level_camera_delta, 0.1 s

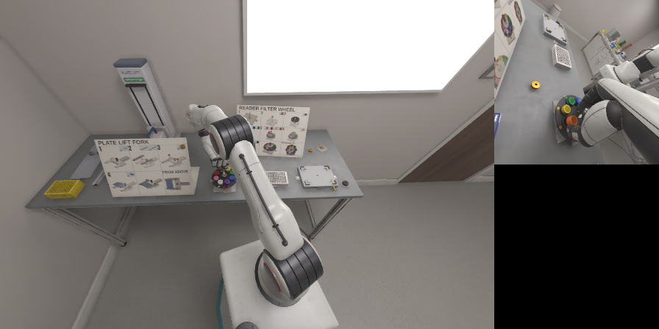R -142 689 580, -9 99 -11, 79 0 -61, 8, tips 22 45 176, 22 86 178, 10 63 89, -15 61 79, -31 60 72. Base. Camera 767, 0 76 65, 100 0 0

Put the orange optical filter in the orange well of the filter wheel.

R500505500500501500492t501510497i502490497m500499501r500500499l501499500 B500500500
